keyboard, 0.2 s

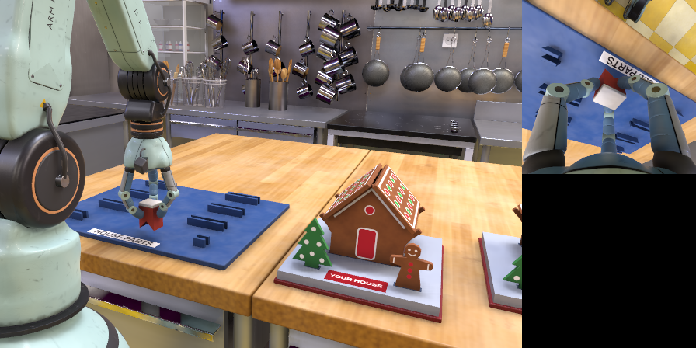R -212 310 801, 0 100 0, -92 0 40, 31, tips 0 -23 145, 21 11 146, -21 11 146. Base. Camera 385, 1 28 96, 100 -3 0

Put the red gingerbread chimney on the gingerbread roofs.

> d25 r31 s2 x15
